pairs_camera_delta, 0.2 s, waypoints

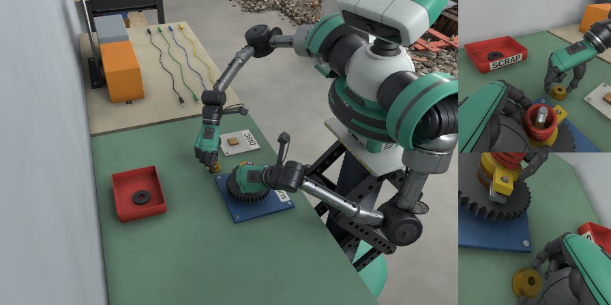R -53 40 1265, 1 76 65, -19 64 -75, 29, tips 15 17 124, 15 77 126, 7 44 74, -10 40 66, -21 39 60. L 58 67 1130, 4 13 99, 100 4 -5, 31, tips 15 -15 124, 15 -77 126, 7 -45 63, -10 -43 56, -22 -41 51. Base. Camera 869, 1 -76 -65

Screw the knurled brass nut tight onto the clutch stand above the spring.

R: position x=+1 y=+0 z=+1 rotation rx=+0.0 ry=-0.7 rz=+0.1 grip=-5 thumb thumb_x=+0 thumb_y=+4 thumb_z=+0 index index_x=+0 index_y=-6 index_z=+0 middle middle_x=+0 middle_y=+0 middle_z=+0 ring ring_x=-1 ring_y=+0 ring_z=-1 little little_x=+0 little_y=+0 little_z=+0 | L: position x=+0 y=+0 z=+0 rotation rx=+0.0 ry=+0.4 rz=+0.3 grip=+1 thumb thumb_x=+0 thumb_y=+0 thumb_z=+0 index index_x=+0 index_y=-2 index_z=+0 middle middle_x=+0 middle_y=+0 middle_z=+0 ring ring_x=+0 ring_y=+0 ring_z=+0 little little_x=+0 little_y=+0 little_z=+0 | base forward=+0 left=+0 turn_left=+0.0
